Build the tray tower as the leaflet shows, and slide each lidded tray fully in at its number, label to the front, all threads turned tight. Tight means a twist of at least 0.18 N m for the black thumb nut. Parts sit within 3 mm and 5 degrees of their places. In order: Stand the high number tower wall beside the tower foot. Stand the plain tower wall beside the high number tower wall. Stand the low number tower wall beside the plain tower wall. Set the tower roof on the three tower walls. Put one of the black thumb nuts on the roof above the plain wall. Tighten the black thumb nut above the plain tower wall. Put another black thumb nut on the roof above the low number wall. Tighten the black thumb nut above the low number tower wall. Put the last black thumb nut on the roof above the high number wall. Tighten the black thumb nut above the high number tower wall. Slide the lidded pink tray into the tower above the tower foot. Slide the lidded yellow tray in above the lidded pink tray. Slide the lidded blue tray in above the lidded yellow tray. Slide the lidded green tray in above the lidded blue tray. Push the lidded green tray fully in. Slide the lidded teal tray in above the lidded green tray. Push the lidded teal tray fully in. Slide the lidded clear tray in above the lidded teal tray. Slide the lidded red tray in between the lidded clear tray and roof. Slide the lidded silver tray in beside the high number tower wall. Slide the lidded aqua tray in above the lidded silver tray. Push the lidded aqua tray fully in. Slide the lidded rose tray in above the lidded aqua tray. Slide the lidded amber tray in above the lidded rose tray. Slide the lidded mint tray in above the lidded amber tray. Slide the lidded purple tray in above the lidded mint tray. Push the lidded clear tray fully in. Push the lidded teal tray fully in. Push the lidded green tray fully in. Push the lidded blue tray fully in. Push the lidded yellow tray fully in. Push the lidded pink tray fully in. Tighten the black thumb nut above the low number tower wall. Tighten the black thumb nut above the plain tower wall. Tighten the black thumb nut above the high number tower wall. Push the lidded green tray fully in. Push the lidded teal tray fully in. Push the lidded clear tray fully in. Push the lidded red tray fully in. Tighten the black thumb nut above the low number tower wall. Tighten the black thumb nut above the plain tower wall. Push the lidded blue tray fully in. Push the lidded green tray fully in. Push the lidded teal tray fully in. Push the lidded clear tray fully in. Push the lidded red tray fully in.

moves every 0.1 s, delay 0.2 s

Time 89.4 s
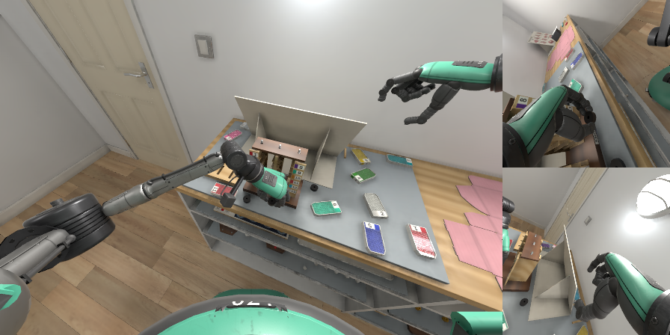C548 R582552343478594526439466572041t515509617i515586618m506544575r490540566l478539559e627533234 L514614320504598520402500522019t514472625i524438626m506437625r490457556l478458551e414577284 E500545

L494457484499473500500
L495456485499473500500
L495455486500473500500
L496455488500473500500
L497455493499473500500
